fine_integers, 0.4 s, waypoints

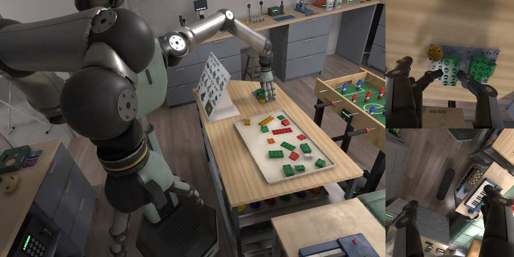R 632 -262 1284, 0 0 -100, 0 100 0, 126, tips 0 -75 145, 23 74 147, 0 74 147, -23 74 147. L 149 805 849, 0 -1 -100, -83 56 -1, 25, tips 0 23 144, 23 -79 145, 0 -20 145, -23 -81 144. Base. Camera 870 -324 1631, -65 47 -60, 68 71 -17
63157,-26236,128412,1,31403,-13,12610,0,-7531,14509,2303,7363,14674,0,7363,14674,-2303,7363,14674,14890,80526,84869,14744,-27681,141,2503,0,2271,14394,2303,-7870,14501,0,-2002,14527,-2303,-8107,14405,0,0,0

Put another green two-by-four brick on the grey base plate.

63131,-26192,128428,1,31391,4,12610,0,-7528,14510,2303,7360,14675,0,7360,14675,-2303,7360,14675,14955,80446,83457,14673,-27733,107,1057,0,15,13457,2303,-7899,14493,0,1271,12923,-2303,-8077,14420,3,0,1
